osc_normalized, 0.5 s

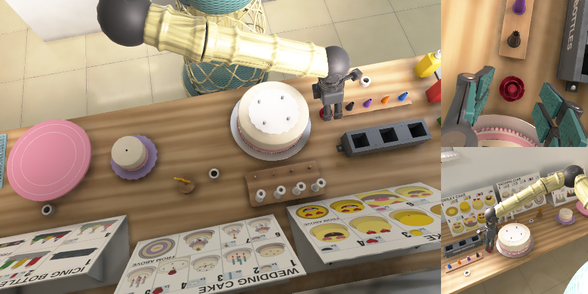R 711 184 79, 7 27 -96, 98 -21 1, 64. Base. Camera 1046 -216 915, -33 3 -94, 25 97 -6

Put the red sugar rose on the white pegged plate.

[0.014, 0.089, -0.243, -0.008, -0.001, 0.001, 0.00, 0.000, 0.000, 0.000]
